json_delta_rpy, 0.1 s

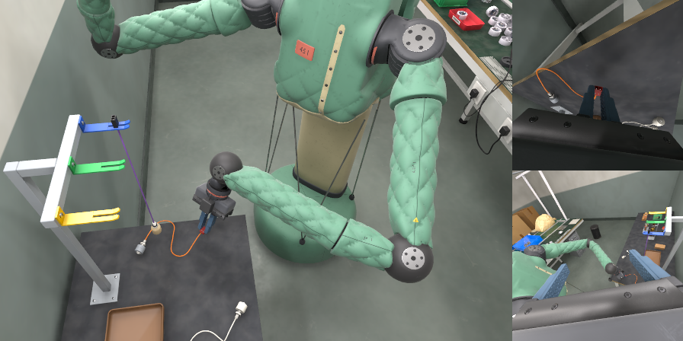R 478 -312 675, 23 90 -37, 96 -27 -5, 110. L 660 -59 48, 47 -7 -88, 1 100 -8, 13. Camera 1039 359 978, -53 -34 -77, -56 83 1

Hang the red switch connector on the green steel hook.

{"right": {"position": {"x": 0.0, "y": 0.1, "z": 0.0}}, "left": {"position": {"x": -0.1, "y": -5.3, "z": 14.9}, "rotation": {"roll": -2.7, "pitch": 1.6, "yaw": 2.7}, "grip": 0.00}}
